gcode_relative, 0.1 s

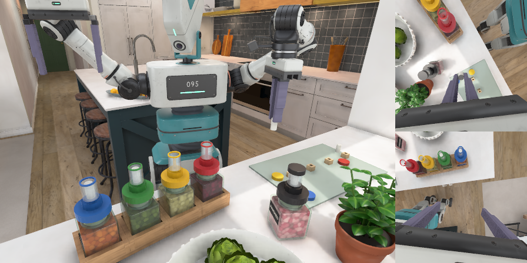R 343 -376 409, 0 0 -100, 0 -100 0, 128. L 480 168 270, 0 0 -100, -99 15 0, 17. Base. Camera 1053 -219 500, -89 24 -39, 26 97 0

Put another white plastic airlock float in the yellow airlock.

T1 G91 G1 X-0.4 Y-0.5 Z0.1
T2 G91 G1 X0.3 Y-0.3 Z-0.1 A-0.1 B0.0 C-0.2 S11.4
M100 (base) 0.0 0.0 -2.1
